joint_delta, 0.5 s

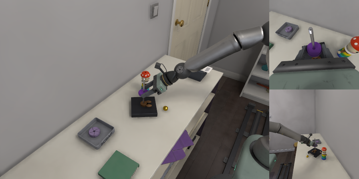R joints 43 34 56 113 13 0 -49, 648 103 122, 67 42 -61, 53 -85 0, 55. Torso joints 400. Camera 243 680 701, 49 -60 -63, -79 -62 -2

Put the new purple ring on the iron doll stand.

R479576476522466422481491
